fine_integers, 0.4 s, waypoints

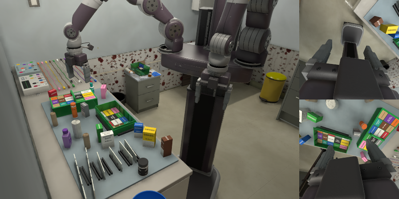R 372 -531 273, 0 0 -100, 0 -100 0, 94. L 336 99 299, 0 0 -100, 0 -100 0, 94. Base. Camera 1074 207 718, -77 -39 -50, -46 89 2
37198,-53104,27316,-31386,-3,49,9400,33629,9905,29862,-31387,4,36,9400,0,0,0

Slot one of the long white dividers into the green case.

37196,-52952,27394,-31406,-2,43,9400,33630,10057,29845,-31406,2,41,9400,6456,8522,1159
